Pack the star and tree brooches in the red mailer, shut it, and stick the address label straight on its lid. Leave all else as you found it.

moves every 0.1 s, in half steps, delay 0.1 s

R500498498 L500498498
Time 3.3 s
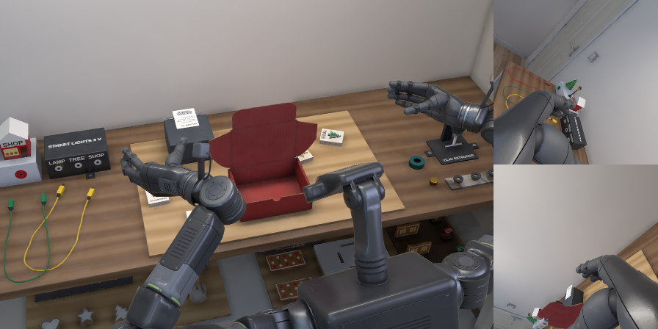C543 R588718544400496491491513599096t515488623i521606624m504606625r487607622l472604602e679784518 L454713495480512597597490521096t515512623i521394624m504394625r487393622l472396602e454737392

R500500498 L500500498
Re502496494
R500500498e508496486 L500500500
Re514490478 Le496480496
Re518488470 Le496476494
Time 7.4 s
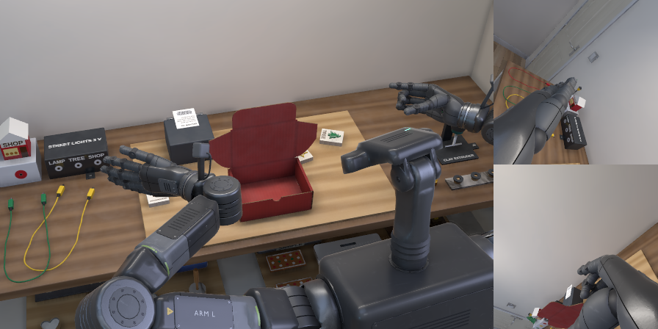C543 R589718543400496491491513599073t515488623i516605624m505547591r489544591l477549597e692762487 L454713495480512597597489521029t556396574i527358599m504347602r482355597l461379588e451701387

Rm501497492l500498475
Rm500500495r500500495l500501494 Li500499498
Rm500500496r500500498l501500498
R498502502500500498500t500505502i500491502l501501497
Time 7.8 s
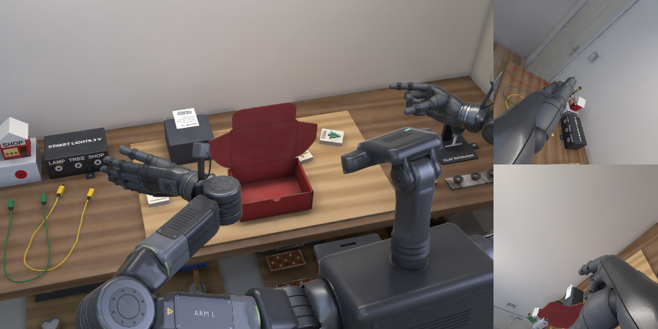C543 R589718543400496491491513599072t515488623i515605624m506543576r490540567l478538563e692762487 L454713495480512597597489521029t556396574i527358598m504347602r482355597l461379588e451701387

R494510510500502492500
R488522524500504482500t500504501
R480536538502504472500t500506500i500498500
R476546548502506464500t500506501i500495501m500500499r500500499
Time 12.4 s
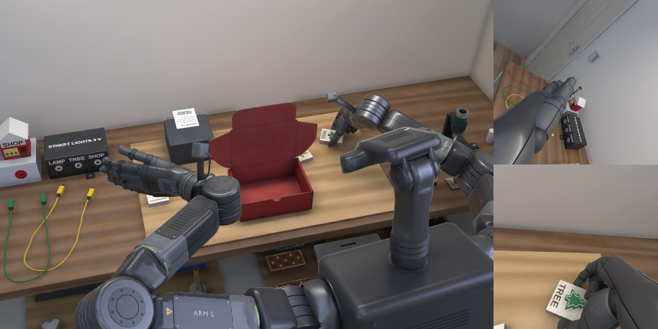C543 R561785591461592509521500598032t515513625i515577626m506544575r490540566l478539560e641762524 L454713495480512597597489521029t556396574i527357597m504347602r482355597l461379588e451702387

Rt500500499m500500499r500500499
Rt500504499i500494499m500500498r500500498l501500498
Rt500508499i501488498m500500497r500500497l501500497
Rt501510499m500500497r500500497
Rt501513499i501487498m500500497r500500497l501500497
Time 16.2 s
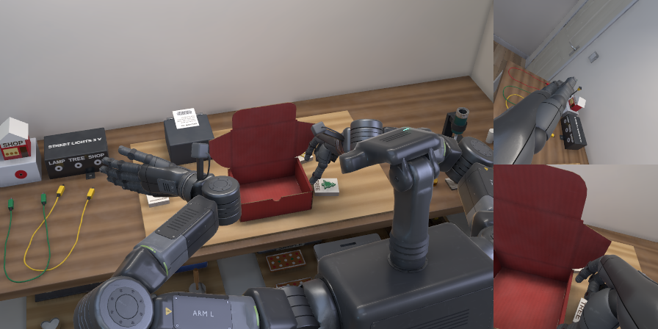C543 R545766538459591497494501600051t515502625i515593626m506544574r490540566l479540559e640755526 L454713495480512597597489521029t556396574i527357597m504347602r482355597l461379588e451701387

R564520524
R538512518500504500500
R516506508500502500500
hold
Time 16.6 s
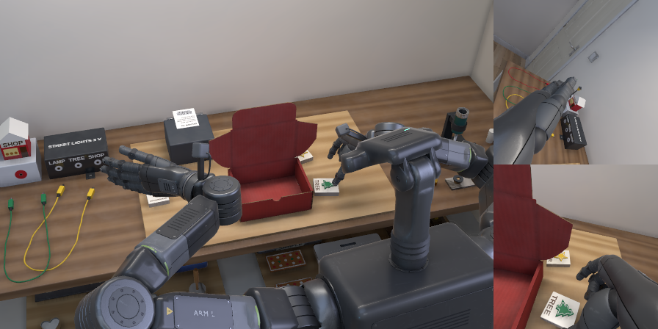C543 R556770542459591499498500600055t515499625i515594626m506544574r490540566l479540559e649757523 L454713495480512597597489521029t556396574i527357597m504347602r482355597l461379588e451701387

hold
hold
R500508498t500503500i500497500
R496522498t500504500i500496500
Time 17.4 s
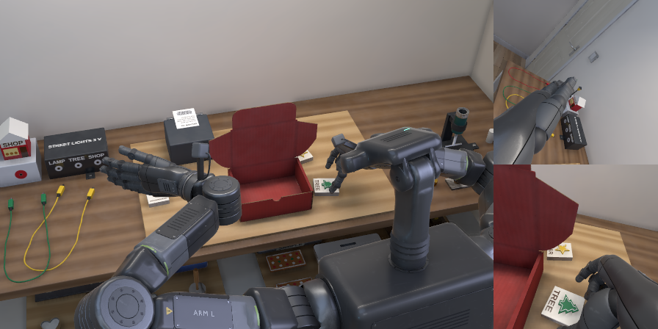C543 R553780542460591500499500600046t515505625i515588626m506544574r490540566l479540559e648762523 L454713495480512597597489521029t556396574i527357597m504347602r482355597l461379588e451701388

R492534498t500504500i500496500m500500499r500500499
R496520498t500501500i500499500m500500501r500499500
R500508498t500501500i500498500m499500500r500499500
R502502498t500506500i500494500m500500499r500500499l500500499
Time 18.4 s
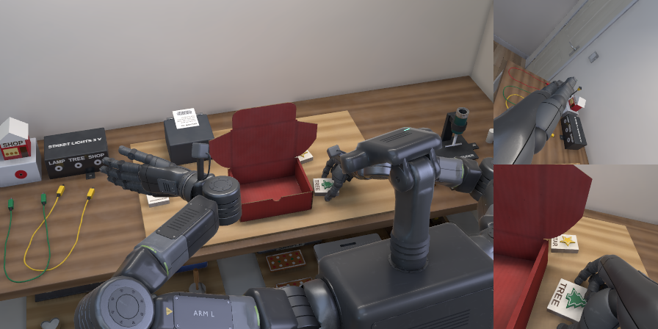C543 R552785542459591500499500600041t515507624i515583626m506544574r490540566l478539559e647765522 L454713495480512597597489521029t556396574i527357597m504347602r482355597l461379588e451701388

Rt500511500i500490500
Rt500499500i500498499
Rt500503500i501493499m500500499r500500499l501501500
Rt500508499i501488498m500500497r500500497l501501498
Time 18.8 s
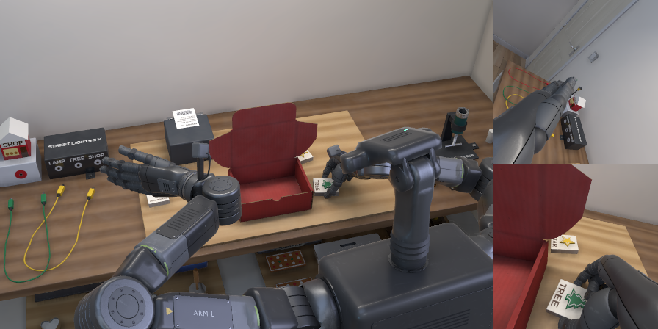C543 R552785542459591500499500600032t516514625i515578626m506544574r490540566l478539559e647765522 L454713495480512597597489521029t556396574i527357597m504347602r482355597l461379588e451701388

Rt500511499i501486498
Rm500500497r500500497l501500497
Rt500513498i501485498m500500497r500500497
Rm500500497r500500497l500500498
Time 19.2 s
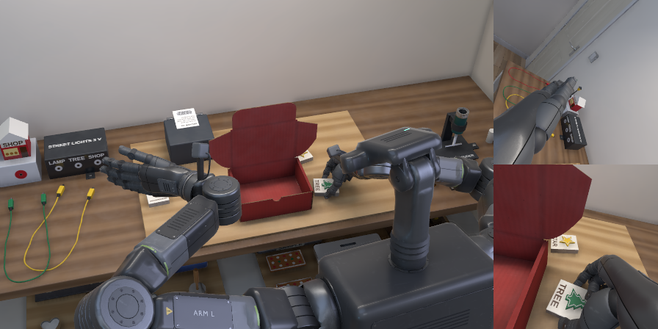C543 R552785542459591500499500600031t516514625i515577625m506544570r490540562l479539556e647765522 L454713495480512597597489521029t556396574i527357597m504347602r482355597l461379588e451701387

Rm500500497r500500497l500500498
R502498498
Rm500500497r500501497l500501498
R504490498
R506476498m500500497r500501498l500501498
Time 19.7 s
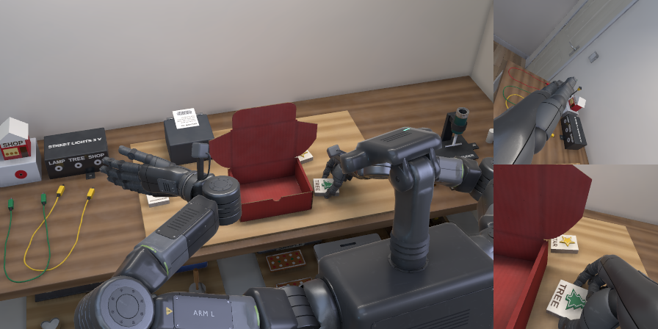C543 R552785542460591500499500600031t516514624i515576626m506544566r490541558l479540553e647764522 L454713495480512597597489521029t556396574i527357597m504347602r482355597l461379588e451701387

R506452498500498500500
R502430496500496500500t500514498m500501498r499501498l500501498
R486416492500492498500e470462518
R462412484500486498500
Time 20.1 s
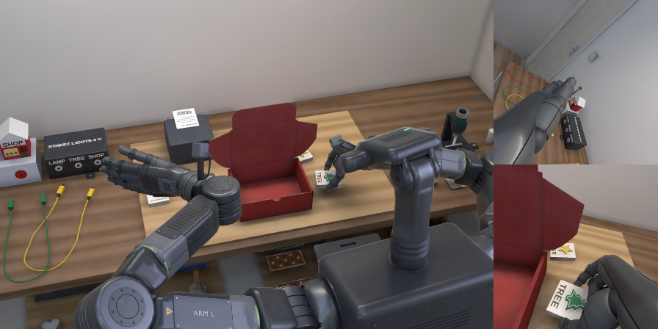C543 R551774541460592499497500600031t515514624i515576626m506545564r490542556l478541551e645759524 L454713495480512597597489521029t556396574i527357597m504347602r482355597l461379588e451701387

R436426474500482498500m500501499r500502499
R414448468500482500500
R398474466500484502500
R390496468500486502500
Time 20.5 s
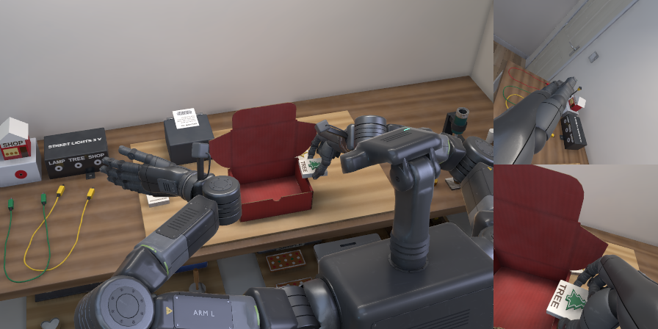C543 R536763536461592494485500599031t515514624i515576626m506546563r490543556l478542551e629752528 L454713495480512597597489521029t556396574i527357597m504347602r482355597l461379588e451701387

R392512474500488502500
R398518480500488502500
R416518484500490502500e428510492
R442514488
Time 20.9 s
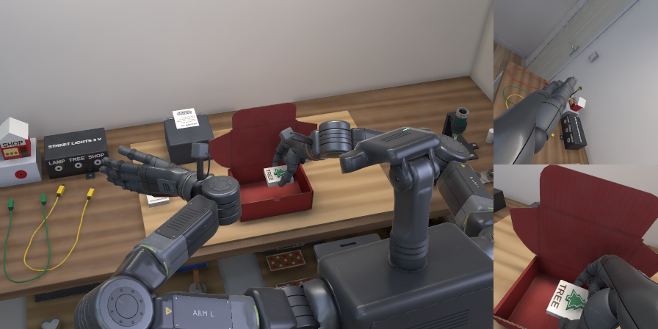C543 R516766531461592490477501597031t515514624i515576626m506546563r490543556l478542551e613752527 L453713495480512597597489521029t556396574i527357597m504347602r482355597l461379588e451701388

R468508494502498502500
hold
hold
hold
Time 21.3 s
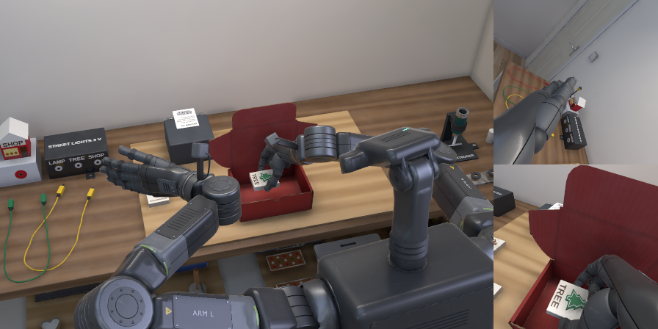C543 R512768531461592491477500597031t515514624i515576626m506546563r490543556l478542551e609753527 L454713495480512597597489521029t556396574i527357597m504347602r482355597l461379588e451701388

R502498498
R502500498
R500506498
R498514498
R492526500
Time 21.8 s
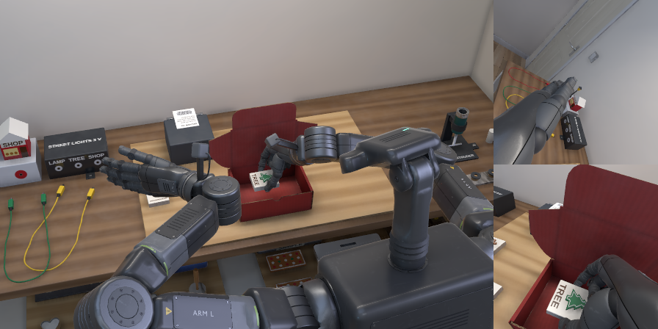C543 R511769531461592491477500597031t515514624i515576626m506546563r490543556l478542551e609754527 L453713495480512597597489521029t556396574i527357597m504347602r482355597l461379588e451701387

R488536500
R486544500
R484544500
R486542500
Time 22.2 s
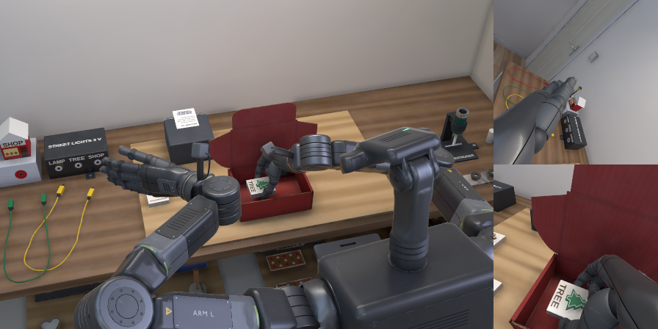C543 R509776531461592491476500597031t515514624i515576626m506546563r490543556l478542551e608758526 L453713495480512597597489521029t556396574i527357597m504347602r482355597l461379588e451701387

R488538500
R490530500
R494522500
R496514498
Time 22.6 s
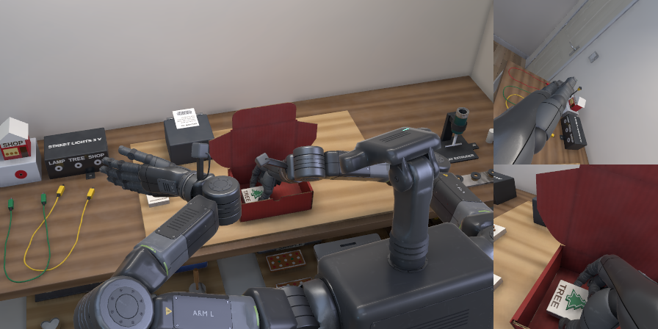C543 R506783531461592491477500597031t515514624i515576626m506546563r490543556l478542551e606761525 L454713495480512597597489521029t556396574i527357597m504347602r482355597l461379588e451701387

R498508498
hold
hold
hold
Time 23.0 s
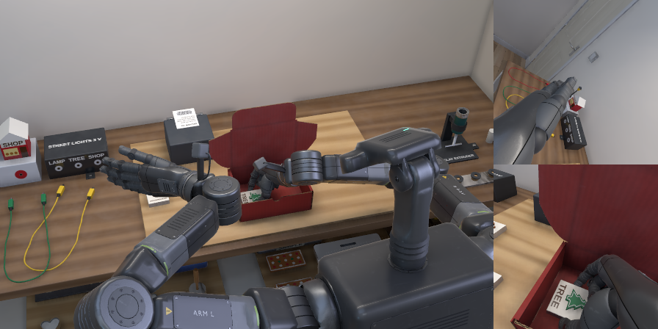C543 R505785531461591491477500597032t515514624i515576626m506546563r490543556l478542551e606761524 L454713495480512597597489521029t556396574i527357597m504347602r482355597l461379588e451701388

Rt501507499i501493499
Rt500501500i500500501
Rt500499500i500501500
Rt500499500i500502500
Rt500498500i500503500
Rt500498500i500503500
Rt500492500i500511500m500499504r500498504l500499503
Rt500488500i500516499m500498507
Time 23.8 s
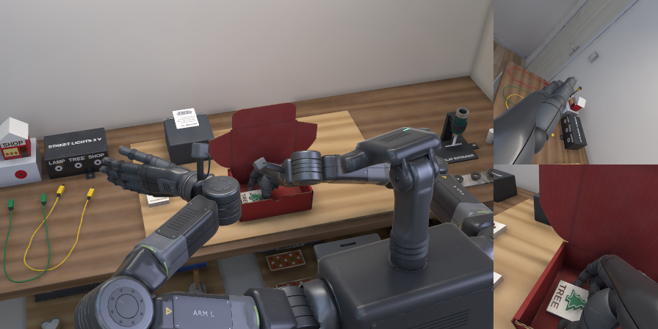C543 R505785531461591491476500597036t515511624i515578626m506545563r490543556l478542551e606761525 L454713495480512597597489521029t556396574i527357597m504347602r482355597l461379588e451701388

Rt500488500i500516499m500498507r500498507l501498506
Rt499491499i500510498m500499507r500500504
Ri500499500m500500505r500500504l500500503 L504496498
R504496498i500495501r500500502l500500502
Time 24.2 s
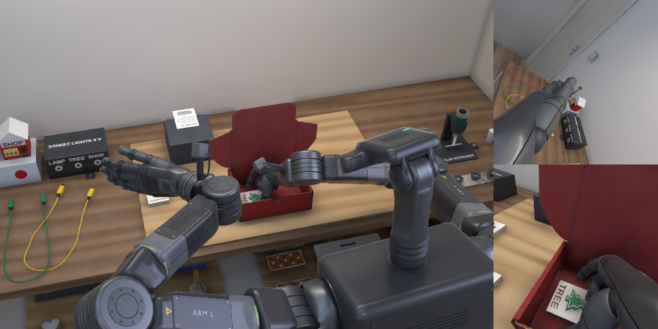C543 R505785531461591491477500597055t516499624i515595624m506543572r490541562l479539557e606761524 L453713495480512597597489521029t556396574i527357597m504347602r482355597l461379588e451701387

R506488498t499500500r500500502l500500502
R510476500t500503501m500500501r500499503
R516460500t500506501i500497500r500499502e504488504
R522444498t501511501i500492500m500500498r500500499l501500499
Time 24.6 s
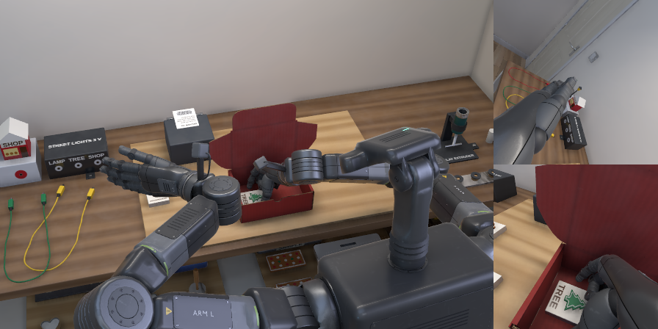C543 R506783531461592491477500597053t514499624i515590626m506543574r490541566l478539559e607760525 L454713495480512597597489521029t556396574i527357597m504347602r482355597l461379588e451701387

R530434498t501503500i500500499m500501500r500500501l501500501
R542428498498498502500t500502500i500499500m500500501r500500501
R564434500498496506500t500498500i500504500r500500501
R586446500496494508500
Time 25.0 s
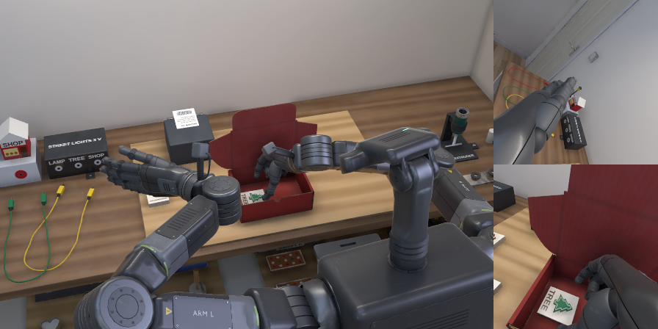C543 R512770531460591490476500597046t515505624i515587625m506544574r490540566l479539560e613755527 L454713495480512597597489521029t556396574i527357597m504347602r482355597l461379588e451701387

R604462504496494510500
R614478509496494512500e618520495
R616494517496494512500e628532483
R614508527496492512500
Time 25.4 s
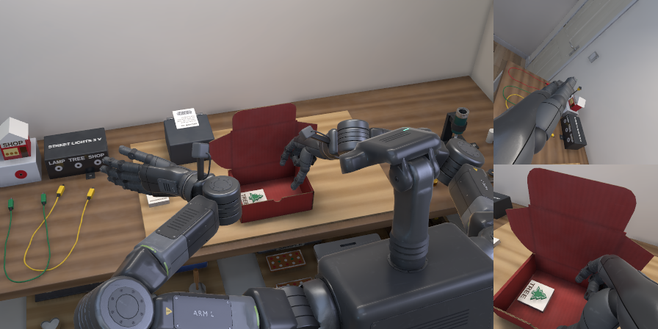C543 R532764532454588486472500596047t515504625i515589626m506543575r490540566l479539560e635758527 L454713495480512597597489521029t556396574i527357597m504347602r482355597l461379588e451701387

R606518540496490512500
R594526556496490512500
R568528576496490510500
R536524594496490508500
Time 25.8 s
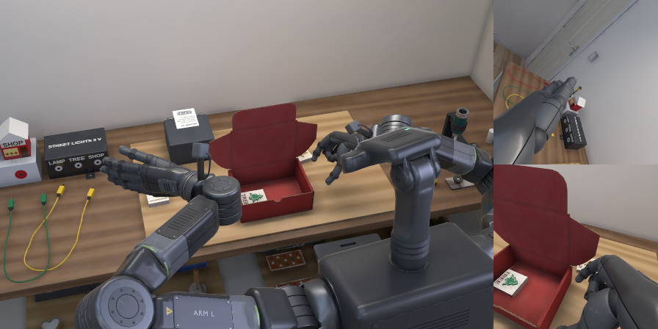C543 R551768541448583481466500594047t515504625i515589626m506543575r490540566l479539560e657763519 L454713495480512597597489521029t556396574i527357597m504347602r482355597l461379588e451701387

R502516604498490506500
R474506606500490506500
R458500600500492504500
R452496590500494502500
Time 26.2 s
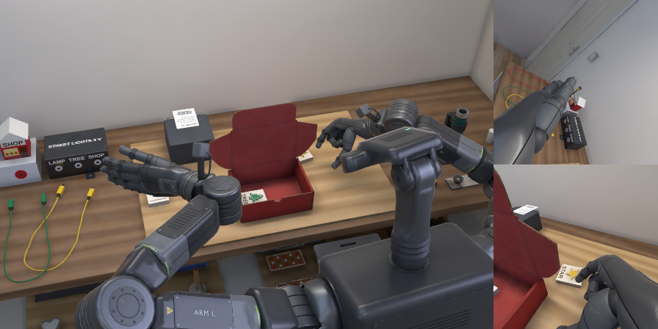C543 R550771561446581476460501591047t515504625i515589626m506543575r490540566l479539560e651763521 L454713495480512597597489521029t556396574i527357597m504347602r482355597l461379588e451701387

R458496572502496500500
R468496550
R482498528
R492496510502500500500
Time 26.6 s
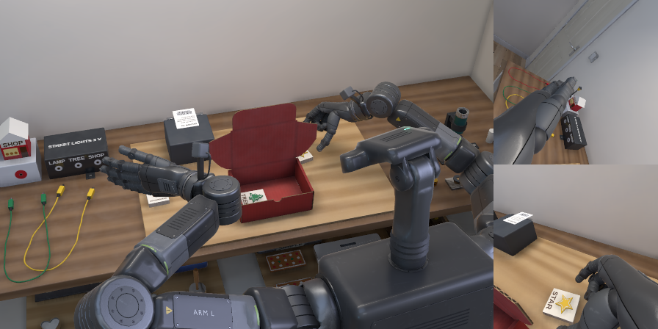C543 R543771574447581474457500590047t515504625i515589626m506543575r490540566l479539560e641761525 L454713495480512597597489521029t556396574i527357597m504347602r482355597l461379588e451701387

hold
hold
hold
R498510498
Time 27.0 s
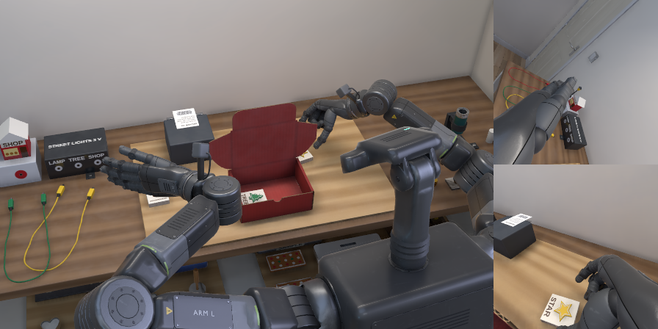C543 R542770575447581475457500590047t515504625i515589626m506543575r490540566l479539560e640761525 L454713495480512597597489521029t556396574i527357597m504347602r482355597l461379588e451701387

R492524494t500504500i500496500m500500499r500500499l500500499
R484542490t500501500i500498500r500499500l500499500
R480552488t500501500i500498500r500499500
R480552490t500507500i500493500m500500499r500500499l500500499
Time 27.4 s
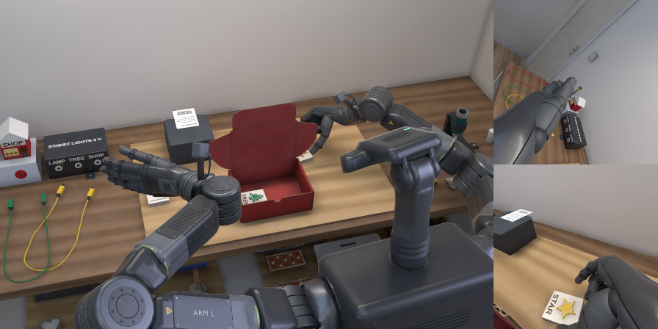C543 R539778573447581475457500590044t515506625i515586626m506543574r490540566l479539560e639765524 L454713495480512597597489521029t556396574i527357597m504347602r482355597l461379588e451701387

R484546490t499500500i500499500m500500501r500501500l500501500
R488530492t500505500i500496500m500500499r500501499l500501499
R492520494t500498500i500504500m500500501r500500501l500500501
R496508496
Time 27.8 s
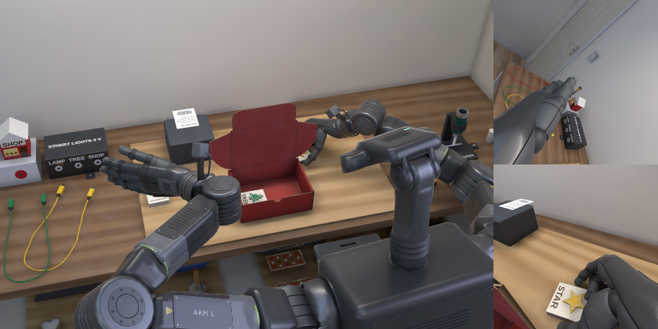C543 R536785572447581475457500590039t515509625i515583626m506543574r490540566l479539559e638768523 L454713495480512597597489521029t556396574i527357597m504347602r482355597l461379588e451701387

hold
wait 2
Rt500504500i500495500
Rt500510500i500490500
Rt500511500i500489500
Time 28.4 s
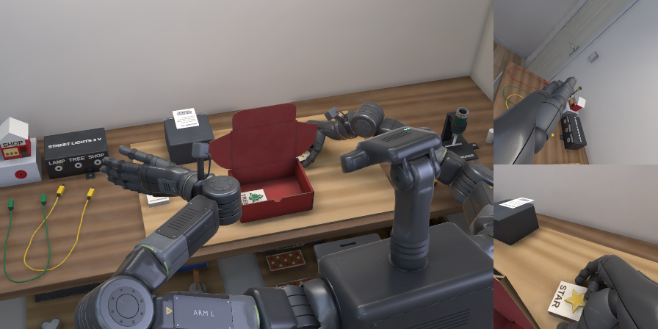C543 R536786572447581475457500590040t515509625i515584626m506543575r490540566l478539560e638769523 L454713495480512597597489521029t556396574i527357597m504347602r482355597l461379588e451701387

Rt500510500i500490500
Rt499498500i500499500
Rt500503499i501494499m500500499r500500499l500500499
Rt500509498i501489498m500500497r500500497l501500497
Rt500513498i501487498
Ri501489498m500500497r500500497l501501497
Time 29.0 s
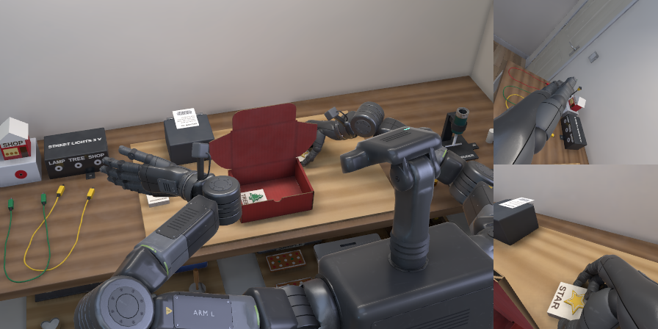C543 R536786572447581475457500590031t516514624i515576625m506543573r490540565l479539558e638769523 L454713495480512597597489521029t556396574i527357597m504347602r482355597l461379588e451701387

Rt500515498i501486498m500500497r500500497l501500497
Rm500500497r500500497
Rm500500497r500500497l500500498
hold
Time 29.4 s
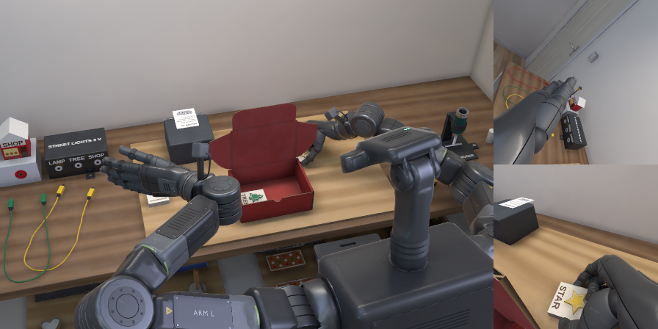C543 R536786572447581475457500590031t515514624i515576625m506544569r491540561l479539555e638769523 L454713495480512597597489521029t556396574i527357597m504347602r482355597l461379588e451701387

R504496500t501514499m500500497r500500497l500500498
R506490500
R512480500m500500497r500501498l500501498
R522470490500500498500
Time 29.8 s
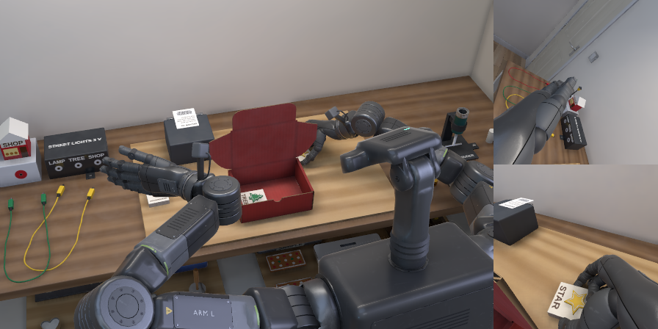C543 R537784572447581475457500590031t515514625i515576625m506544565r491540558l479540552e639768523 L454713495480512597597489521029t556396574i527357597m504347602r482355597l461379588e451701387

R536466472502500494500t501514498m500501498r499501499
R548464450504500490500
R560464430504502486500m500501498r499501499l500501499
R562462416504502482500
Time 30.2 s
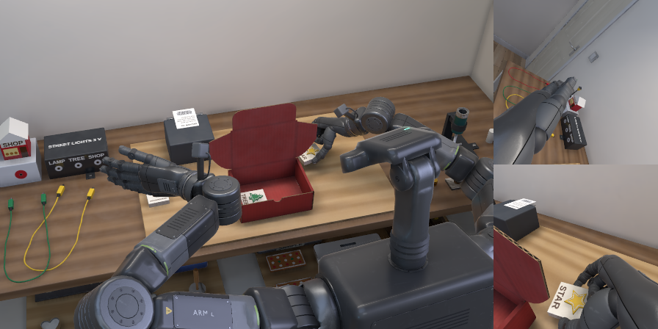C543 R545778564452584477458500591031t515514625i515576625m506545563r490541557l478541552e647764522 L454713495480512597597489521029t556396574i527357597m504347602r482355597l461379588e451701387

R558456406506500480500
R538450404508498478500r500502499
R514444406510498474500
R480444416512498470500
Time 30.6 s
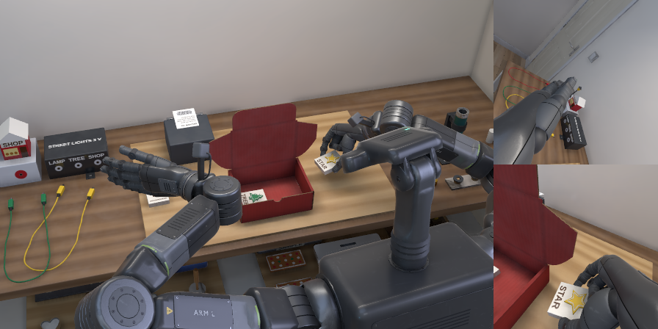C543 R554769547464592482458501591031t515514625i515576625m506545562r490543556l478542551e653757522 L454713495480512597597489521029t556396574i527357597m504347602r482355597l461379588e451701387

R446450432514498466500
R418466448516498464500
R400482462518498462500e346444527
R396500472518496464500
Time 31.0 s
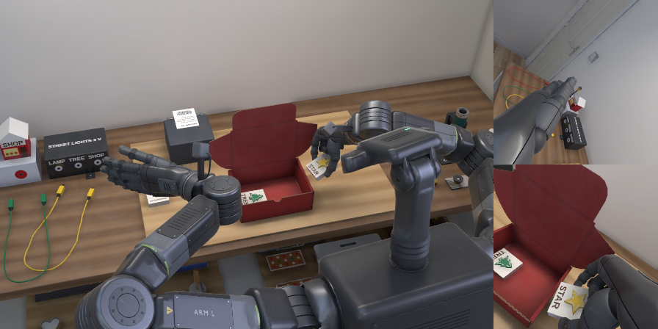C543 R541763536486599492458501591031t515514625i515576625m506545562r490543556l478542551e631746528 L454713495480512597597489521029t556396574i527357597m504347602r482355597l461379588e451701388

R398514480516496470500
R418520486514498478500e400456492
R444520492510498486500e434462492
R470510496506500492500
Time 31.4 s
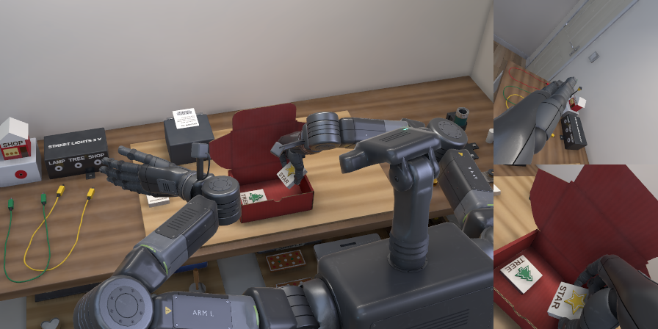C543 R525766534504600501456500590031t515514625i515576625m506545562r490543556l478542551e610738528 L453713495480512597597489521029t556396574i527357597m504347602r482355597l461379588e451701388

hold
R498498498
hold
hold
R502508500
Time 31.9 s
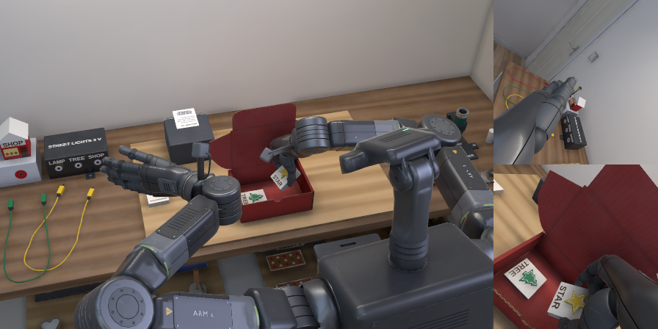C543 R523767534505600502456500590031t515514625i515576625m506545562r490543556l478542551e607737527 L454713495480512597597489521029t556396574i527357597m504347602r482355597l461379588e451701387

R502520502
R502536502
R502546504500498502500
R502552504
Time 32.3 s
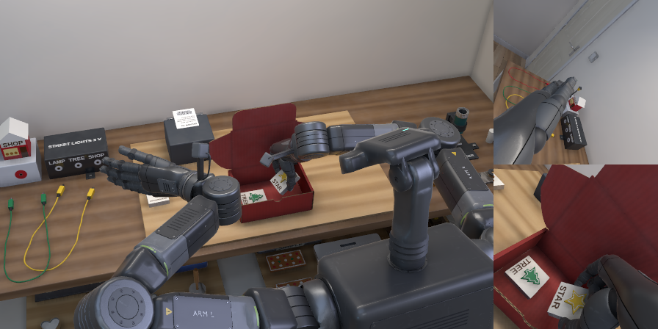C543 R523774534505600502456500590031t515514625i515576625m506545562r490543556l478542551e608740527 L454713495480512597597489521029t556396574i527357597m504347602r482355597l461379588e451701387

R502552504
R502544504
R502534502
R502522502
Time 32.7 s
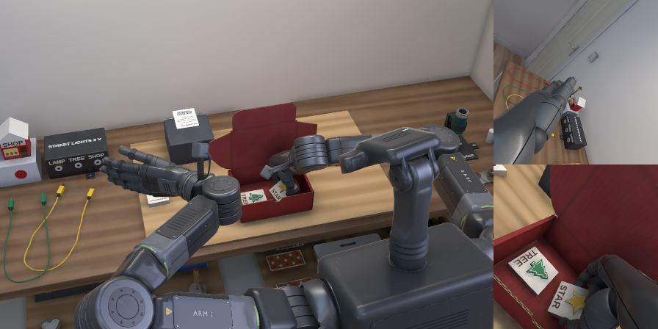C543 R523783535504600502456500590031t515514625i515576625m506545562r490543556l478542551e610745528 L454713495480512597597489521029t556396574i527357597m504347602r482355597l461379588e451701387

R502514500
R502506500
hold
hold
